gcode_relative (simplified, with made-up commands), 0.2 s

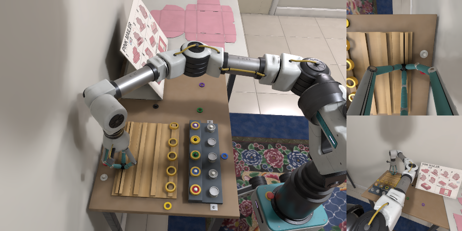R 750 -91 28, 0 0 -100, 76 -65 0, 12, tips 0 -14 199, 10 6 200, -10 6 200. Camera 651 394 907, -10 -61 -79, -99 14 2

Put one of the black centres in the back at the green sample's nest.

G91 G1 X-2.3 Y0.0 Z13.0 A0.0 B0.0 C0.0 S0.0
